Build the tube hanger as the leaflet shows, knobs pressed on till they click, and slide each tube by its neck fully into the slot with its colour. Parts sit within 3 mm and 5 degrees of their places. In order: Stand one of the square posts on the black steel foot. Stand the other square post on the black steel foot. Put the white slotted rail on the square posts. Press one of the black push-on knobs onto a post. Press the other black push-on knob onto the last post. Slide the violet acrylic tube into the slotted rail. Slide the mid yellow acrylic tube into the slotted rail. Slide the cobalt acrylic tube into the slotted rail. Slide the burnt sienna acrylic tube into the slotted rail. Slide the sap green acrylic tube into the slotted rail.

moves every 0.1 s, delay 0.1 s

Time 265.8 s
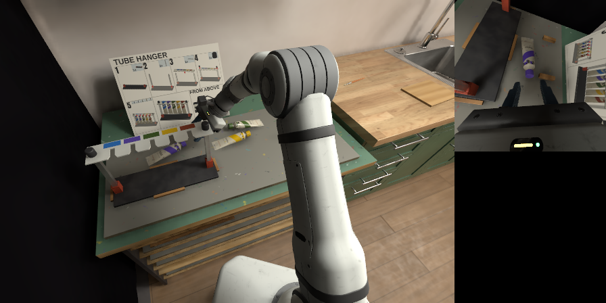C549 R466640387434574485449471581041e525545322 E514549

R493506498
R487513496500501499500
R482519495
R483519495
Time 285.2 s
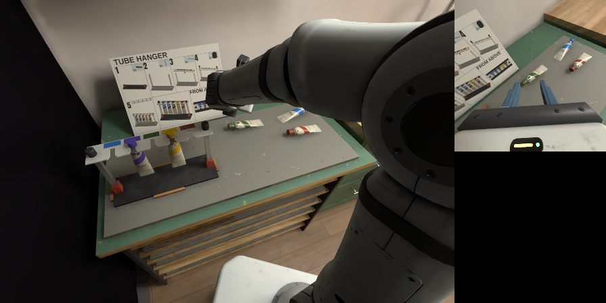C549 R513604390522570568592508462041e534518275 E514549

R555522540487518506500
R555522540487517507500
R555522539487516508500
R556522538488515509500
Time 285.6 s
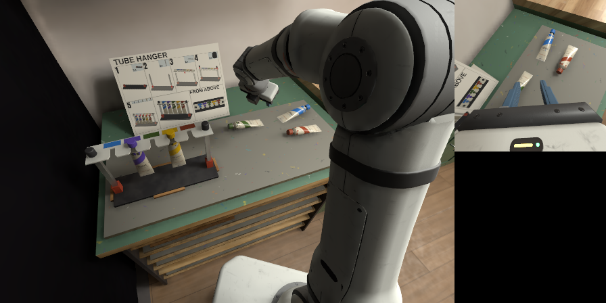C549 R535613406528583547580507440041e536525295 E514549

R555522537489514510500
R555522536491513510500
R555521535492512511500
R555521535493511511500
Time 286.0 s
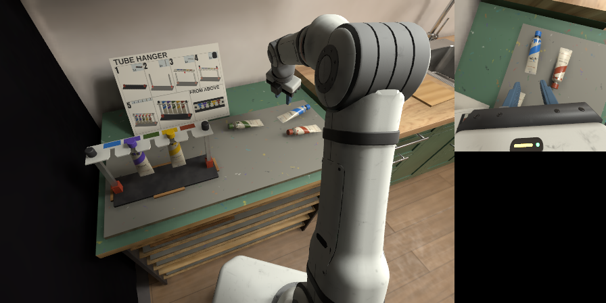C549 R557622421523593530566508425041e544537315 E514549

R555522534494510512500
R554523532496509512500
R551521529498508512500
R543517523499507510500
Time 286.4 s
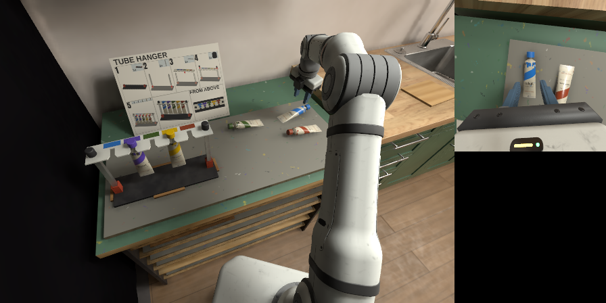C549 R579631434509597520553512416041e558555332 E514549

R534513518500506508500
R523509512501504505500
R515506508501502503500
R507503504
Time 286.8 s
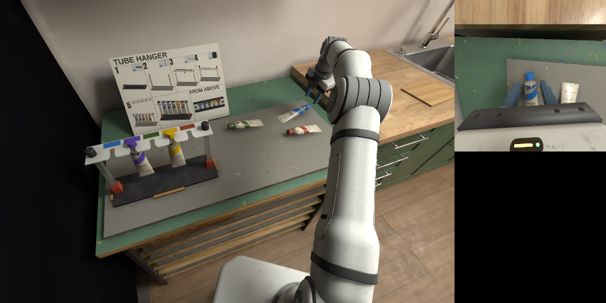C549 R589635439502598520547516413041e565566337 E514549

hold
hold
hold
hold
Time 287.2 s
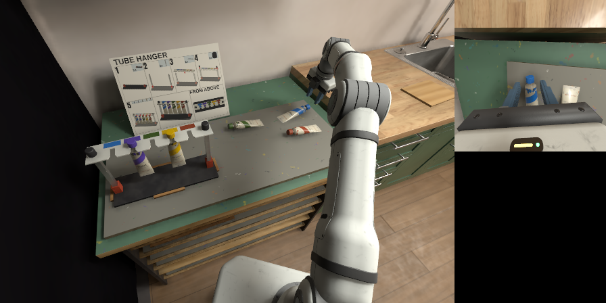C549 R590636440502598520547517413041e566568339 E514549

R499509502500501500500
R498519504
R498526505499501501500
R499525505
R500522504
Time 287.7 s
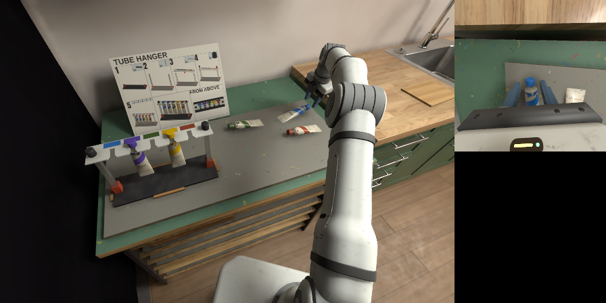C549 R589643441501598519546516413041e566573341 E514549

R500517503
R499510502
hold
hold
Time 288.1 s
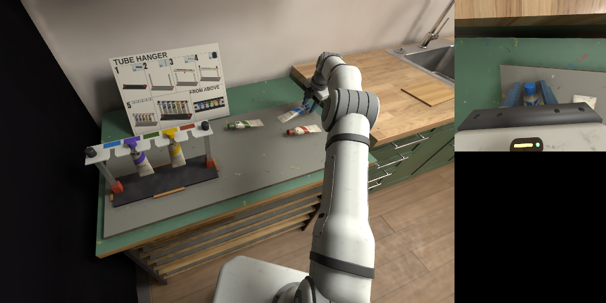C549 R589650443501598519546516413041e566576342 E514549

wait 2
R500499500500501500460
hold
R500500499
hold
